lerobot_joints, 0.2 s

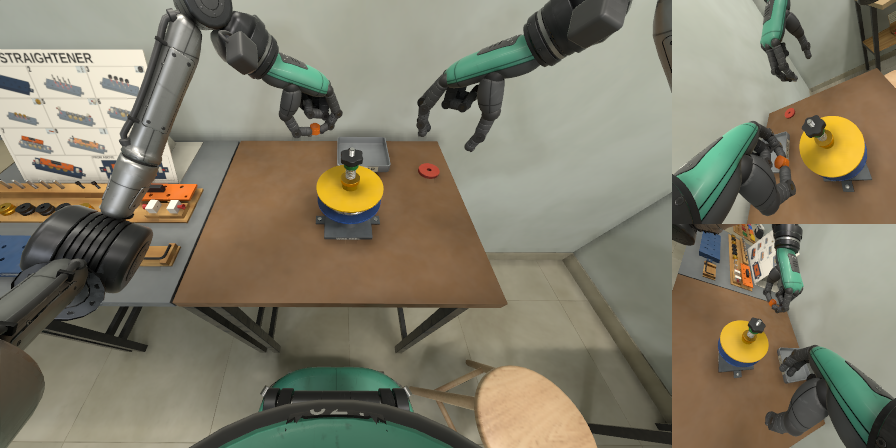R joints 63 49 -27 111 81 -93 -5, 486 -182 1051, -1 -1 -100, 62 78 -2, 62, tips 15 8 124, 24 85 126, 6 86 126, -10 40 66, -22 39 60. L joints 64 21 -31 96 68 -93 -18, 532 38 1020, 2 -6 -100, -39 92 -7, 3, tips 18 -34 105, 19 -59 109, 6 -45 63, -10 -43 56, -22 -42 50. Torso joints 227. Base. Head 0 45. Camera 142 0 1268, 60 0 -80, 0 -100 0
{"right_j1.pos": 62.6, "right_j2.pos": 49.1, "right_j3.pos": -26.9, "right_j4.pos": 111.3, "right_j5.pos": 81.5, "right_j6.pos": -92.9, "right_j7.pos": -4.9, "right_grip.pos": 65, "right_thumb_x.pos": 15.1, "right_thumb_y.pos": 8.4, "right_thumb_z.pos": 124.3, "right_index_x.pos": 23.6, "right_index_y.pos": 84.8, "right_index_z.pos": 125.6, "right_middle_x.pos": 6.1, "right_middle_y.pos": 85.9, "right_middle_z.pos": 125.8, "right_ring_x.pos": -9.7, "right_ring_y.pos": 39.8, "right_ring_z.pos": 65.9, "right_little_x.pos": -21.6, "right_little_y.pos": 39.3, "right_little_z.pos": 59.7, "left_j1.pos": 63.6, "left_j2.pos": 20.9, "left_j3.pos": -30.6, "left_j4.pos": 96.2, "left_j5.pos": 67.8, "left_j6.pos": -92.9, "left_j7.pos": -17.7, "left_grip.pos": 3, "left_thumb_x.pos": 17.8, "left_thumb_y.pos": -33.9, "left_thumb_z.pos": 105.4, "left_index_x.pos": 18.6, "left_index_y.pos": -59.5, "left_index_z.pos": 108.6, "left_middle_x.pos": 6.2, "left_middle_y.pos": -44.7, "left_middle_z.pos": 62.7, "left_ring_x.pos": -10.1, "left_ring_y.pos": -43.4, "left_ring_z.pos": 55.6, "left_little_x.pos": -22.1, "left_little_y.pos": -42.1, "left_little_z.pos": 50.4, "t1.pos": 226.5, "forward.pos": 0.0, "left.pos": 0.0, "turn_left.pos": 0.0, "pan.pos": 0.1, "tilt.pos": 45.0}

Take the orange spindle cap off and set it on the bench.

{"right_j1.pos": 65.7, "right_j2.pos": 46.6, "right_j3.pos": -32.7, "right_j4.pos": 118.8, "right_j5.pos": 66.6, "right_j6.pos": -95.0, "right_j7.pos": 22.9, "right_grip.pos": 65, "right_thumb_x.pos": 15.3, "right_thumb_y.pos": 8.1, "right_thumb_z.pos": 124.3, "right_index_x.pos": 23.6, "right_index_y.pos": 85.0, "right_index_z.pos": 125.6, "right_middle_x.pos": 6.1, "right_middle_y.pos": 86.1, "right_middle_z.pos": 125.1, "right_ring_x.pos": -10.5, "right_ring_y.pos": 39.9, "right_ring_z.pos": 66.3, "right_little_x.pos": -20.6, "right_little_y.pos": 39.4, "right_little_z.pos": 59.8, "left_j1.pos": 59.0, "left_j2.pos": 23.5, "left_j3.pos": -30.1, "left_j4.pos": 94.0, "left_j5.pos": 67.5, "left_j6.pos": -89.0, "left_j7.pos": -23.9, "left_grip.pos": 0, "left_thumb_x.pos": 17.8, "left_thumb_y.pos": -39.9, "left_thumb_z.pos": 103.4, "left_index_x.pos": 20.6, "left_index_y.pos": -48.5, "left_index_z.pos": 101.6, "left_middle_x.pos": 6.2, "left_middle_y.pos": -44.8, "left_middle_z.pos": 62.7, "left_ring_x.pos": -10.2, "left_ring_y.pos": -43.6, "left_ring_z.pos": 55.4, "left_little_x.pos": -21.7, "left_little_y.pos": -42.1, "left_little_z.pos": 50.3, "t1.pos": 226.5, "forward.pos": 0.0, "left.pos": 0.2, "turn_left.pos": 0.0, "pan.pos": 0.1, "tilt.pos": 44.9}
